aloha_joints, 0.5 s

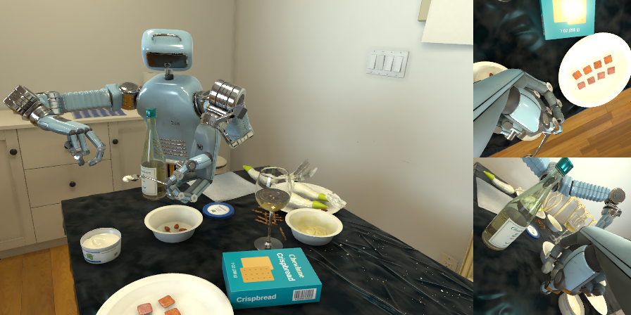R joints 87 57 -50 77 129 -72 -67, 603 -32 156, 11 13 -99, -16 98 11, 17, tips 16 72 126, 26 105 128, 7 106 127, -10 63 72, -21 60 63. L joints 82 52 -5 52 59 -93 149, 785 334 207, 85 -51 -9, 6 -8 99, 0, tips 15 -76 126, 24 -88 126, 5 -89 126, -10 -64 57, -22 -63 51. Torso joints 215. Camera 1392 629 513, -91 -24 -33, -27 96 4
[1.428, 0.913, -0.081, 0.913, 1.034, -1.618, 2.605, 0.00, 0.015, -0.076, 0.126, 0.024, -0.088, 0.126, 0.005, -0.089, 0.126, -0.010, -0.064, 0.057, -0.022, -0.063, 0.051, 1.524, 0.986, -0.880, 1.338, 2.246, -1.262, -1.164, 0.15, 0.016, 0.072, 0.126, 0.026, 0.105, 0.128, 0.007, 0.106, 0.127, -0.010, 0.063, 0.072, -0.021, 0.060, 0.063, 0.215]

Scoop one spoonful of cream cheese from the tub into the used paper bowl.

[1.401, 1.099, 0.030, 0.936, 1.084, -1.700, 2.532, 0.00, 0.017, -0.087, 0.120, 0.022, -0.080, 0.123, 0.005, -0.082, 0.122, -0.010, -0.064, 0.058, -0.021, -0.062, 0.051, 1.524, 0.987, -0.880, 1.339, 2.246, -1.262, -1.163, 0.16, 0.016, 0.072, 0.126, 0.026, 0.105, 0.128, 0.007, 0.106, 0.127, -0.010, 0.063, 0.071, -0.020, 0.060, 0.062, 0.215]
